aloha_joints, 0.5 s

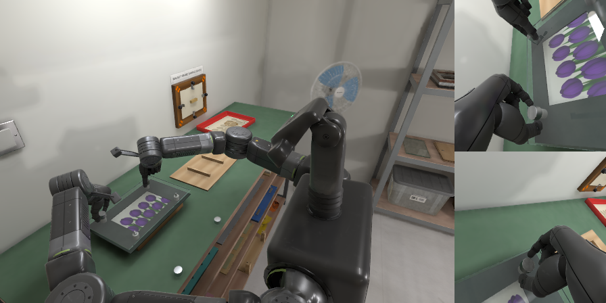R joints 103 11 -88 64 54 -94 104, 678 -85 78, 14 11 -98, 64 -77 0, 18, tips 14 24 124, 15 71 125, 7 44 69, -10 41 60, -22 40 54. L joints 99 27 -78 64 94 -64 -35, 674 116 78, 20 9 -98, -41 91 0, 16, tips 16 -26 124, 15 -69 125, 7 -44 63, -10 -42 56, -22 -42 51. Torso joints 197. Base. Camera 43 441 652, 41 -76 -50, -88 -48 1
[1.719, 0.477, -1.353, 1.114, 1.636, -1.115, -0.613, 0.17, 0.016, -0.026, 0.124, 0.015, -0.069, 0.125, 0.007, -0.044, 0.063, -0.010, -0.042, 0.056, -0.022, -0.042, 0.051, 1.803, 0.192, -1.527, 1.121, 0.950, -1.649, 1.813, 0.19, 0.014, 0.024, 0.124, 0.015, 0.071, 0.125, 0.007, 0.044, 0.069, -0.010, 0.041, 0.060, -0.022, 0.040, 0.054, 0.197, 0.000, 0.000, 0.000]

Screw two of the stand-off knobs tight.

[1.796, 0.456, -1.504, 1.292, 1.158, -1.210, 0.740, 0.19, 0.015, -0.023, 0.124, 0.015, -0.069, 0.125, 0.007, -0.043, 0.071, -0.010, -0.040, 0.064, -0.022, -0.039, 0.057, 1.785, 0.363, -1.480, 1.226, 1.124, -1.248, 0.794, 0.20, 0.014, 0.024, 0.124, 0.015, 0.071, 0.125, 0.007, 0.043, 0.073, -0.010, 0.041, 0.065, -0.021, 0.040, 0.059, 0.198, 0.000, 0.000, 0.000]
